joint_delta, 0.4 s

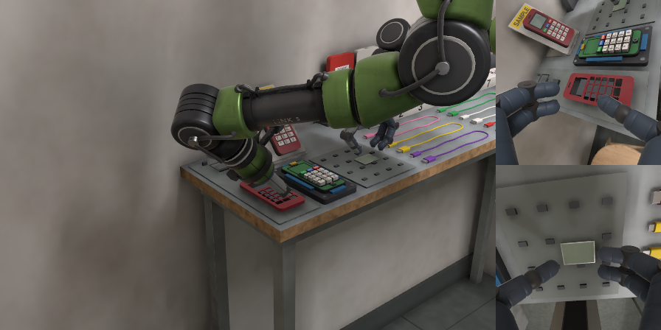R joints -12 -5 84 42 -73 93, 411 -78 22, 0 1 -100, -3 -100 -1, 42, tips 0 -30 129, 12 29 131, -12 29 131. L joints 33 -10 88 31 -106 -48, 397 221 84, 55 -66 -52, -80 -24 -54, 40, tips 0 29 130, 12 -28 131, -12 -28 131. Torso joints 805. Base. Camera -349 811 534, 72 -54 -42, -61 -79 -3

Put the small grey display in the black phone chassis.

R498506465503528484501t500500500i500500500m500500500 Lt500500500i500500500m500500500
